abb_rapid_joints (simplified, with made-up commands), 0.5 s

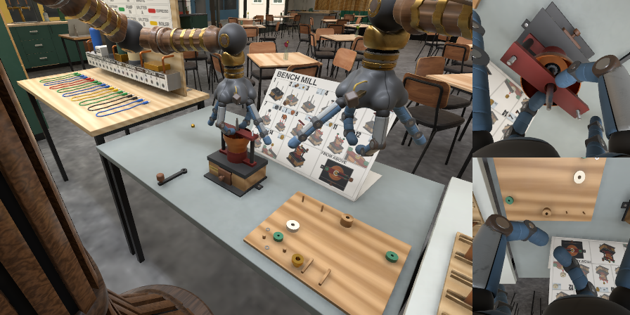R joints 79 78 -99 129 75 -90 6, 499 -370 1049, 0 0 -100, 71 71 0, 18, tips 0 -19 163, 146 0 157, 0 19 162, -146 0 158. L joints 35 63 -99 117 62 -92 83, 519 11 962, 0 -5 -100, -100 0 0, 26, tips 0 22 162, 126 0 173, 0 -24 162, -127 0 173. Torso joints 460. Base. Camera -72 -517 1343, 64 57 -52, 67 -74 0
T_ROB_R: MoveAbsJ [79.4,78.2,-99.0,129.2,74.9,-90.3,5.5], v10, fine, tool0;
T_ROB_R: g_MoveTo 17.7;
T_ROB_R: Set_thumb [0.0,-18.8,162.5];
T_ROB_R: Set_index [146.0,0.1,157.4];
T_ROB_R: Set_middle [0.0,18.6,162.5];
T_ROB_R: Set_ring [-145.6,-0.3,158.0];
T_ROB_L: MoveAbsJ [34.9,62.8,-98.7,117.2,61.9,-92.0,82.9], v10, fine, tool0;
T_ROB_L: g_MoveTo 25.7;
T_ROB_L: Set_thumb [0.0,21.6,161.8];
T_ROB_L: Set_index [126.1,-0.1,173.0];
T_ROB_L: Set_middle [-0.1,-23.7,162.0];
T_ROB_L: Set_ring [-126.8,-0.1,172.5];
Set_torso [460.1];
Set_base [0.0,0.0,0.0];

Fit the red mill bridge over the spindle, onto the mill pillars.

T_ROB_R: g_MoveTo 18.0;
T_ROB_R: Set_thumb [0.0,-18.7,162.6];
T_ROB_R: Set_index [146.1,0.1,157.3];
T_ROB_R: Set_middle [0.0,18.8,162.3];
T_ROB_R: Set_ring [-145.5,-0.3,158.1];
T_ROB_L: MoveAbsJ [35.0,62.8,-98.8,117.2,61.7,-91.9,82.9], v10, fine, tool0;
T_ROB_L: g_MoveTo 36.6;
T_ROB_L: Set_thumb [0.0,29.3,162.0];
T_ROB_L: Set_index [127.9,-0.1,171.5];
T_ROB_L: Set_middle [-0.1,-30.1,162.4];
T_ROB_L: Set_ring [-131.1,-0.1,170.2];
Set_base [0.1,-0.1,0.0];
